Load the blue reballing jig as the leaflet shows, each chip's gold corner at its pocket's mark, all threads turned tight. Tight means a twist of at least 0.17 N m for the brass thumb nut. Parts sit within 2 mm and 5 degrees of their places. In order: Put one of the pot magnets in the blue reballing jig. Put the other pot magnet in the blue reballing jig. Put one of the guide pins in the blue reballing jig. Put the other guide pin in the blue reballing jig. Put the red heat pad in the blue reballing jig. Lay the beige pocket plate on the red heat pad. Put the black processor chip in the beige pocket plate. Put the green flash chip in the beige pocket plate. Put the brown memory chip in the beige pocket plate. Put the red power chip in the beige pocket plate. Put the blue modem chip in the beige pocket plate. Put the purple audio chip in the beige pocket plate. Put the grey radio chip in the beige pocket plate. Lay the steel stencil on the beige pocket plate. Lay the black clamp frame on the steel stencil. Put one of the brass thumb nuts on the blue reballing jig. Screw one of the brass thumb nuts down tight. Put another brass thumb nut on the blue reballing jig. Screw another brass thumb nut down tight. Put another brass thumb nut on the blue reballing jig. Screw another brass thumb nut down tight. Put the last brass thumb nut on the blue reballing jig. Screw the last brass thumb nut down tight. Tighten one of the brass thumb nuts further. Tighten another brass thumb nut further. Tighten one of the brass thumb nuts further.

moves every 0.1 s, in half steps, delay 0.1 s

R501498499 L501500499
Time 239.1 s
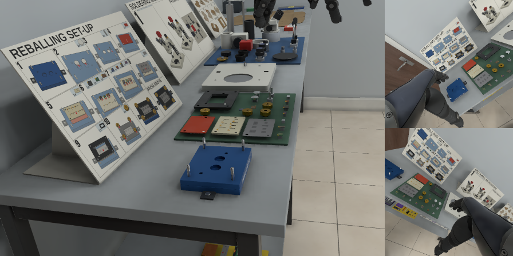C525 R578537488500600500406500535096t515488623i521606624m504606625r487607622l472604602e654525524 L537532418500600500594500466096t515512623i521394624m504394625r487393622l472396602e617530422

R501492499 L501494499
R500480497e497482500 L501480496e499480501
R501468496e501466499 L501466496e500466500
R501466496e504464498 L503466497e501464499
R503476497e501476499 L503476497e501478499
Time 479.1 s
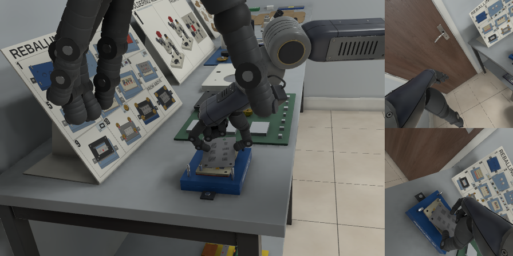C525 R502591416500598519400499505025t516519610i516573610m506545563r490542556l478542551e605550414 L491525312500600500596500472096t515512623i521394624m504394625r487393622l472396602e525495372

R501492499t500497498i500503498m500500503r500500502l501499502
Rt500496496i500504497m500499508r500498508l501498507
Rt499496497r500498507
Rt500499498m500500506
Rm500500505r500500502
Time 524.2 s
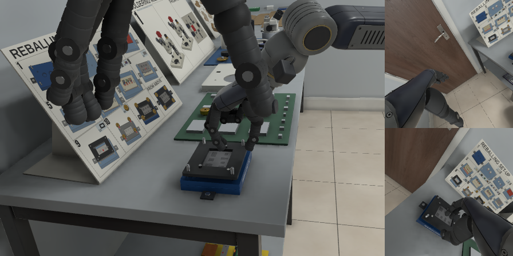C525 R507582410497600505404496527034t515522624i523571626m506571625r490540566l479539559e610549417 L491525312500600500596500472096t515512623i521394624m504394625r487393622l472396602e525495372

R487492575499494499500
R482496601499494499500
R480498618499494499500
R477500624497492500500
R477500624497490500500
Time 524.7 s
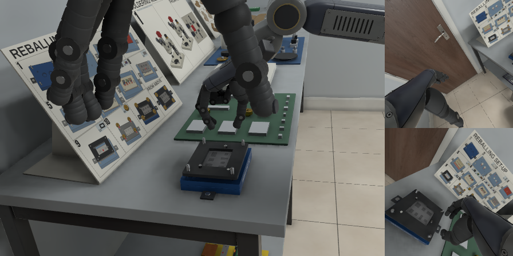C525 R503581435498600503402498522034t515522624i523571626m506571625r490540566l479539559e600550411 L491525312500600500596500472096t515512623i521394624m504394625r487393622l472396602e525495372

R479498622499492499500
R479498622500492497500
R479498622499492499500e382480518
R480500618500492500500
R483516594500492500500
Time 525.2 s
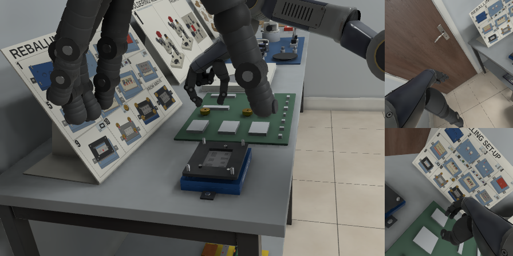C525 R496581469499600500401499514034t515522624i523571626m506571625r490540566l479539559e570547414 L491525312500600500596500472096t515512623i521394624m504394625r487393622l472396602e525495372

R489534567
R495538534503498500500
R500534508
R501520499
R503506497
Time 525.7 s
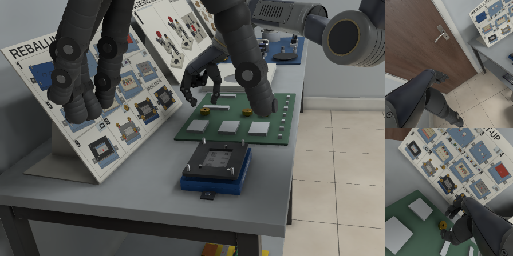C525 R494590482500600500401500511034t515522624i523571626m506571625r490540566l479539559e565544420 L491525312500600500596500472096t515512623i521394624m504394625r487393622l472396602e525495372

hold
hold
R501508501
R502520504
R500520503
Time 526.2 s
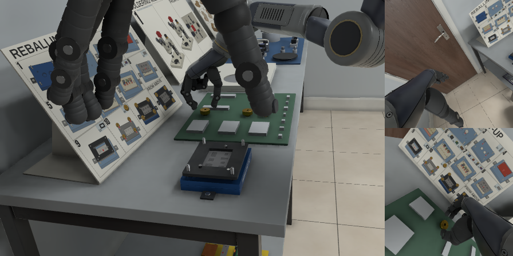C525 R494591482500600500401500511034t515522624i523571626m506571625r490540566l479539559e565544420 L491525312500600500596500472096t515512623i521394624m504394625r487393622l472396602e525495372

R500516500
R500508500500500500500
hold
hold
hold
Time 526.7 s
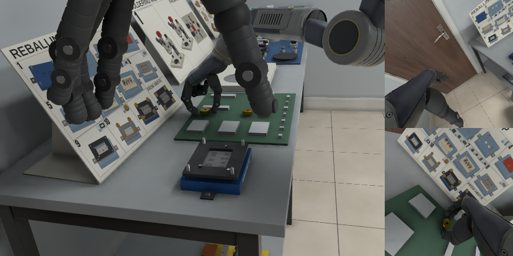C525 R494595483500600500401500511034t515522624i523571626m506571625r490540566l479539559e565544420 L491525312500600500596500472096t515512623i521394624m504394625r487393622l472396602e525495372

Rt500505500i500494499m500496500
hold
Ri500494500m500496500
Rt500504500i500496500m500496500
Rt500504500i500496500m500496500
Rt500504500i500495500m500496500
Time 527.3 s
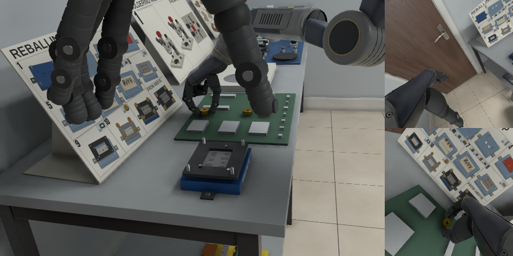C525 R494595483500600500401500511021t515528624i523563625m506565625r490540566l479539559e565544420 L491525312500600500596500472096t515512623i521394624m504394625r487393622l472396602e525495372

Rt500499500i500501500m500496500
Ri500501500m500496500
Rm500496501
Rt500505499i500497500m500500499
Rt501510498i500495499m500498498r500500498l500501499
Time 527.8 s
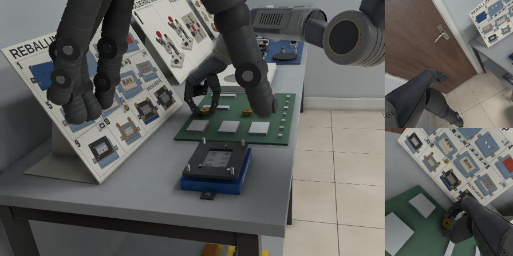C525 R494594483500600500401500511020t515527624i524563625m506561626r490540566l479539559e565544420 L491525312500600500596500472096t515512623i521394624m504394625r487393622l472396602e525495372

Rr500500497l501500497
Ri499495499m500497499l501501497
Rt501509498i499494498m500496499r500500497
Rt501511497i499493498r500500497l501501498
Rt501512497m500496498l500500498
